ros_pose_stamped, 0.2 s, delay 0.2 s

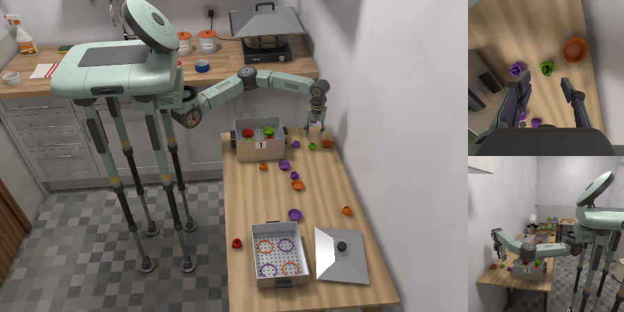R 827 8 221, -1 -1 -100, 92 -38 -1, 56. Base. Camera 422 -1357 1311, 1 75 -66, 100 -5 -4
pose: {position: {x: 0.8267, y: 0.0078, z: 0.2215}, orientation: {x: 0.832, y: 0.555, z: -0.009, w: 0.001}}
gripper: {position: 0.0557}
base: {forward: 0.0000, left: 0.0000, turn_left: 0.000}

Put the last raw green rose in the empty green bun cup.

pose: {position: {x: 0.8323, y: 0.0084, z: 0.2054}, orientation: {x: 0.832, y: 0.555, z: -0.003, w: 0.003}}
base: {forward: 0.0000, left: -0.0002, turn_left: 0.000}
